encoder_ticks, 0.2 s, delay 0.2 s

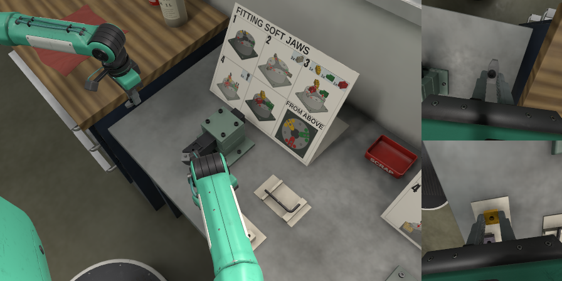R joints 98 15 -107 94 -83 75 -28, 565 5 30, -1 0 -100, 97 24 -1, 25. L joints 129 66 -124 115 105 -87 58, 496 370 164, -1 0 -100, -25 97 0, 17. Torso joints 550. Base. Camera 485 -362 944, 14 52 -84, 88 -46 -13
3160,2223,829,3113,1105,2899,1734,25,3518,2804,642,3357,3240,1061,2707,17,550,0,0,2048

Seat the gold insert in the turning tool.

3192,2213,840,3111,1137,2916,1736,0,3519,2805,642,3357,3240,1060,2707,0,549,0,0,2048
